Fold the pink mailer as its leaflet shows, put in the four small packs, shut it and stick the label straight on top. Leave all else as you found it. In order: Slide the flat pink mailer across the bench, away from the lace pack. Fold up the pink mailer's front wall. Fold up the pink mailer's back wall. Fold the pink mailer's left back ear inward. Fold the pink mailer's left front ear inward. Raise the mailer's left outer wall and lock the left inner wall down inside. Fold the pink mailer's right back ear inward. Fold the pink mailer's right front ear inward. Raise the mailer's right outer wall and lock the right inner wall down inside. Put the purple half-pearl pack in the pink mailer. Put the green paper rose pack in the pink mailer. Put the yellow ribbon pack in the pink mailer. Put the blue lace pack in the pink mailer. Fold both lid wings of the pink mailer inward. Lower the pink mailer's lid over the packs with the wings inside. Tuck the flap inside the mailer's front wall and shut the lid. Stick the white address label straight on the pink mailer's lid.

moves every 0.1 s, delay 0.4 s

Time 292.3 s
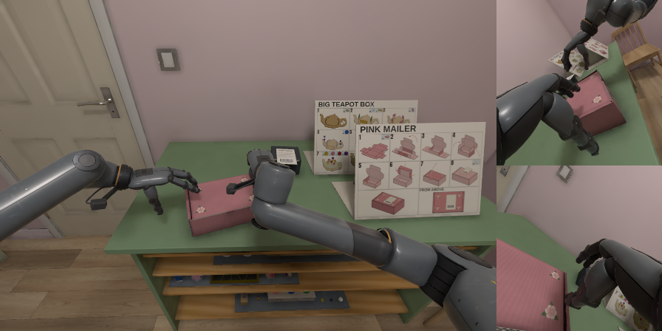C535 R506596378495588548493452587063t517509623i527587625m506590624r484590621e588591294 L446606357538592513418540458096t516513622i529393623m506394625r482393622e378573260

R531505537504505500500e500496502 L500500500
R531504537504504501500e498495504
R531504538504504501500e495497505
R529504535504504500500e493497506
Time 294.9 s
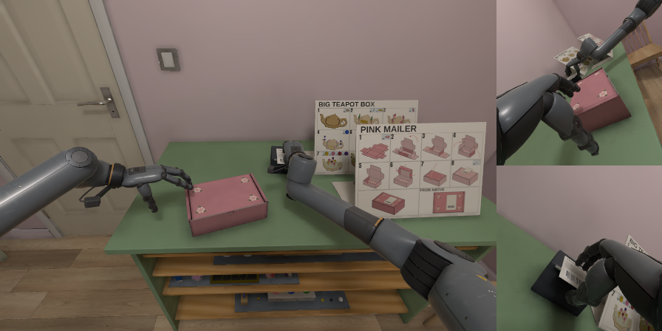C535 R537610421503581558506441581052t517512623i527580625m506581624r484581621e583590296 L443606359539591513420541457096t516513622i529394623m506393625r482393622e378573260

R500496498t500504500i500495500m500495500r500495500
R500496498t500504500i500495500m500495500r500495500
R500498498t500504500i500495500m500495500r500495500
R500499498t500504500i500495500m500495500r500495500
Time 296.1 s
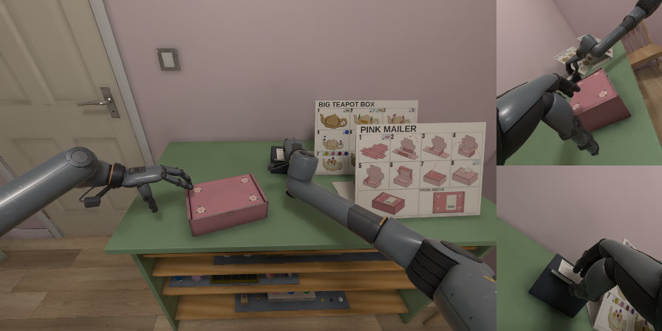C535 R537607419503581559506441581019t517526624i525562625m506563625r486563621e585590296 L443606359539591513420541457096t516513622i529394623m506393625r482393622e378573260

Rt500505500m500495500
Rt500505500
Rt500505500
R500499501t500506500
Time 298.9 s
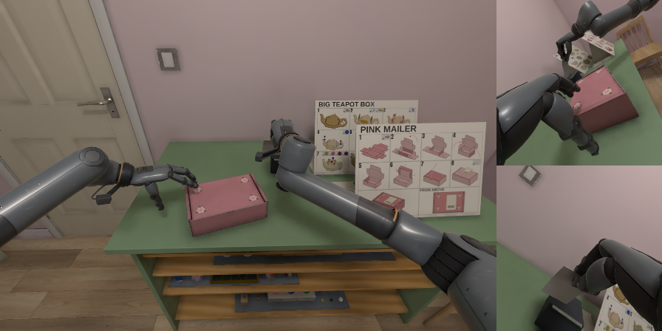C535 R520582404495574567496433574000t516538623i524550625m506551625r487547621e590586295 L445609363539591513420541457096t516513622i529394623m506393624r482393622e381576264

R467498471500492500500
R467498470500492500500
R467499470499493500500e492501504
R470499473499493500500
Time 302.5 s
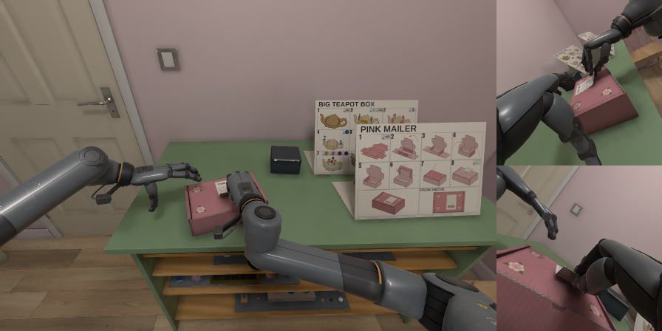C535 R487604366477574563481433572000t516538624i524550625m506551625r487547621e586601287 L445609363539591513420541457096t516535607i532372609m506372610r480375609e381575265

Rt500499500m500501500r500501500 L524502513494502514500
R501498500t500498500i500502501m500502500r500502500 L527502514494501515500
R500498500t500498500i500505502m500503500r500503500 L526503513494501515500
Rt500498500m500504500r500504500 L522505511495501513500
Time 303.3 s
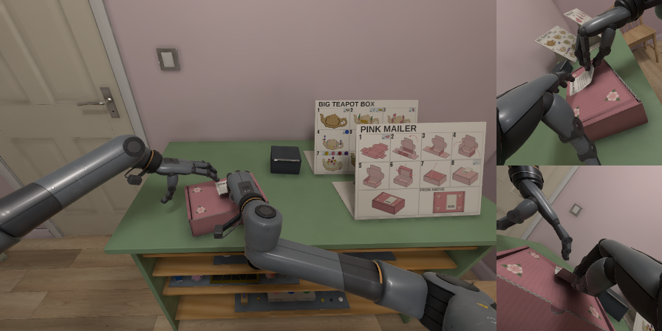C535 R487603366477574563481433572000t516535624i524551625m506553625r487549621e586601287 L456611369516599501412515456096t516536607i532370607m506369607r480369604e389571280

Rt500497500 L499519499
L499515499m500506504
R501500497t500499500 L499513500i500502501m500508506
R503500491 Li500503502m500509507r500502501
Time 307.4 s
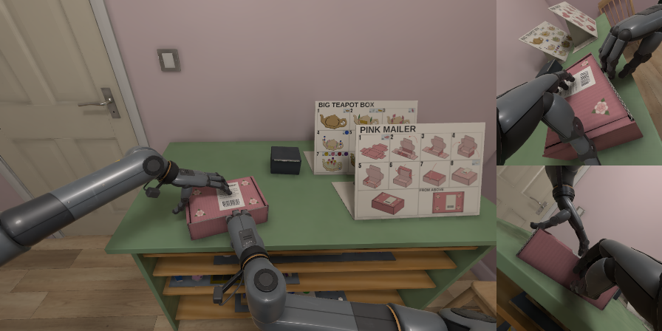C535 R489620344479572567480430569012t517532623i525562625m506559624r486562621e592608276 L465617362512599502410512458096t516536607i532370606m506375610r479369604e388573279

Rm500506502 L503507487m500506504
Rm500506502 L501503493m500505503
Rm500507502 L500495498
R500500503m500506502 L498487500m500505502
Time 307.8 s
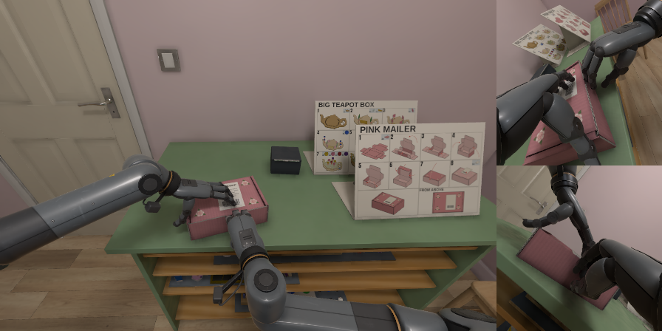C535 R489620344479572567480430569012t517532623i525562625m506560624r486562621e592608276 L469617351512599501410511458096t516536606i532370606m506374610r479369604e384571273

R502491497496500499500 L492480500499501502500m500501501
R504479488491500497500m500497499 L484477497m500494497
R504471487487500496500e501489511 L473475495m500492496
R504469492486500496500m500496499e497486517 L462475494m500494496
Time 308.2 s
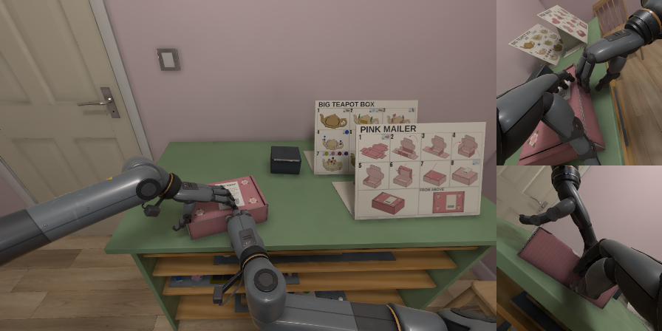C535 R489620344479572566480431569014t517532623i525562625m506563625r486562621e592608276 L470616347510599499410509458096t516537606i532370606m506375611r479369604e384570272

R503468498485500495500 L456475493
R503468501485500495500 L457475493
R503466502486500496500 L468481495
R504467502486500496500e486482524 L486492498
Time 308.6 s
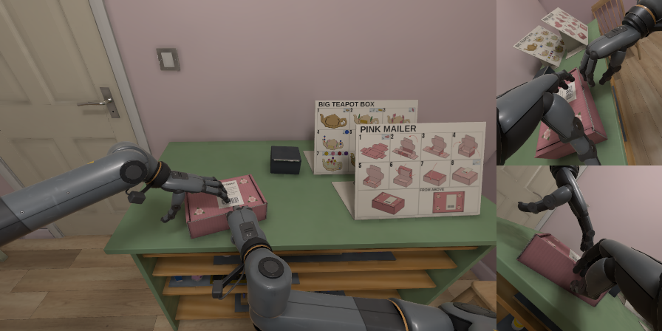C535 R490613340482580557478440577014t517532623i525562625m506564625r486562621e592606278 L462606346509600499409507459096t516537606i532370606m506372610r479369604e381565269

R503477502489500497500 L498499500
R501490501
R500498500499500499500
hold
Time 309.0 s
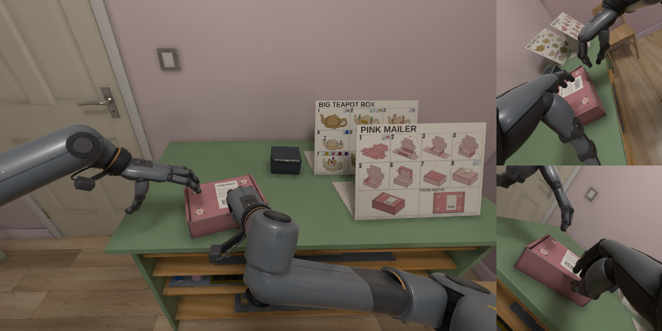C535 R492599339487592538474460588013t517532623i525562625m506562625r486562621e588600287 L445596344509600499409508459096t516537606i532370606m506369607r479369604e376557259

Ri500501500m500501500r500501500
R499495502499500500500t500494501i501506500m500506500r499507500
R497486504495499499500t500488501i501512500m500512500r499509499
R496480505493499498500t500484500i501516500m500516500r499514500
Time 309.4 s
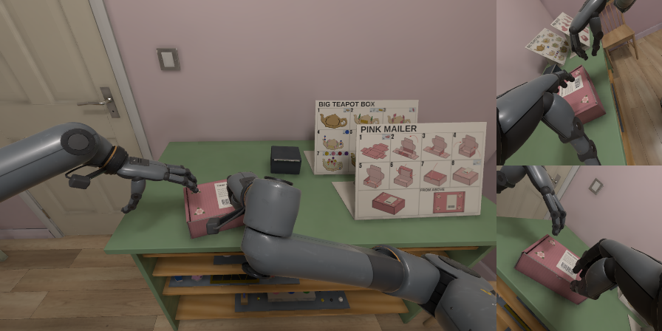C535 R493593339490595529472470591013t517532623i525562625m506562625r486562621e585596292 L445596343509600498409507459096t516537606i532370606m506369607r479369604e376556259

R495478506493499497500t500482500i502517500m500517500r498517500
R496478506493498497500
R496477505493498498500r499508500
R497484504495499499500
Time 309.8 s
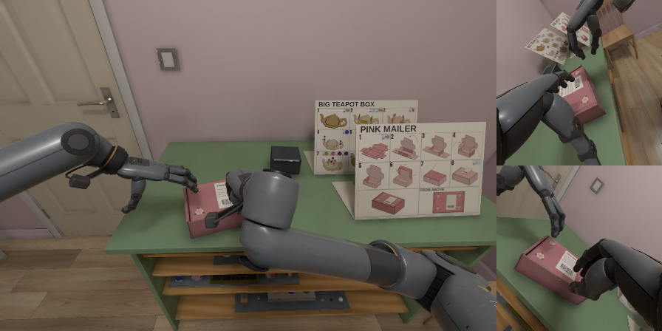C535 R492590340491596526471473592024t517527624i525568625m506568625r486567621e583594294 L445596343509600498409507459096t516537606i532370606m506369607r479369604e376556259

R499493502
hold
hold
hold
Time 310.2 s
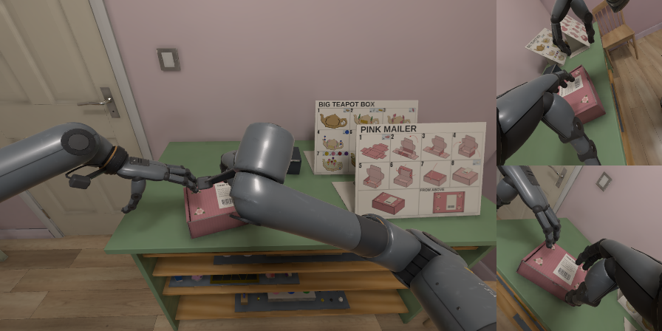C535 R490580342494599515468484594058t517509624i527584625m506584625r484584621e576588301 L445596343509600498409507459096t516537606i532370606m506369607r479369604e376556259

hold
R500500499
R500500498
R500499497
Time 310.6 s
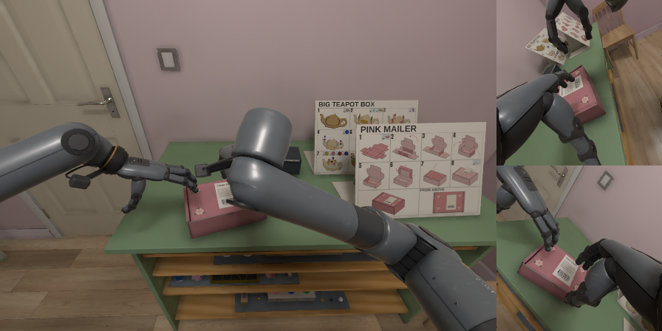C535 R490578342495599513468486594059t517508624i527584625m506584625r484585621e574587302 L445596343509600498409507459096t516537606i532370606m506369607r479369604e376556259

hold
R500500500
hold
hold
hold
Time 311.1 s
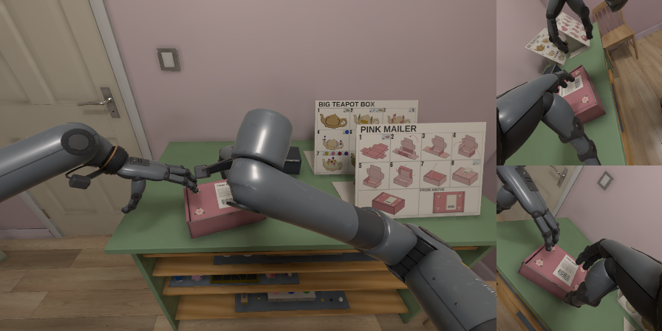C535 R490578341495599513468486594059t517508624i527584625m506584625r484585621e575587302 L445596343509600498409507459096t516537606i532370606m506369607r479369604e376556259

hold
hold
hold
hold
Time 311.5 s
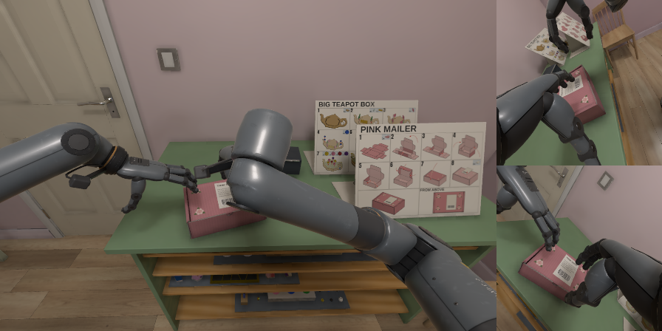C535 R490578342494599513468486594059t517508624i527584625m506584625r484585621e575587302 L445596343509600498409507459096t516537606i532370606m506369607r479369604e376556259

hold
hold
hold
hold
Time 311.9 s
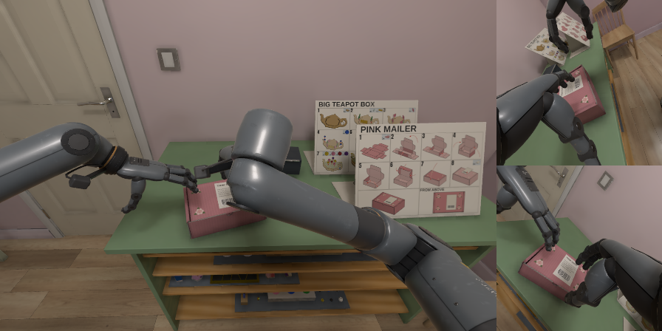C535 R490578342495599513468486594059t517508624i527584625m506584625r484585621e575587302 L445596343509600498409507459096t516537606i532370606m506369607r479369604e376556259

done
